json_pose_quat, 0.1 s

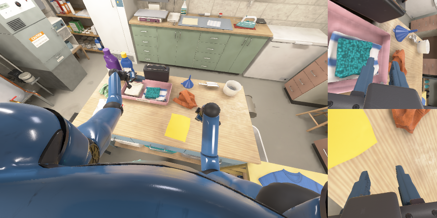R 496 -146 194, 37 2 -93, 87 -36 34, 48. L 734 337 210, 54 -62 -57, -7 -71 70, 30. Base. Camera 97 15 850, 52 11 -85, 21 -98 0
{"right": {"position": [0.496, -0.146, 0.194], "rotation": [0.101, 0.809, 0.556, 0.162], "gripper": 0.048}, "left": {"position": [0.734, 0.337, 0.210], "rotation": [0.372, 0.883, 0.074, 0.275], "gripper": 0.030}, "base": [0.000, 0.000, 0.000]}

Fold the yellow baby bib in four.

{"right": {"position": [0.494, -0.144, 0.187], "rotation": [0.091, 0.806, 0.563, 0.157]}, "left": {"position": [0.725, 0.329, 0.209], "rotation": [0.349, 0.895, 0.032, 0.276], "gripper": 0.033}}
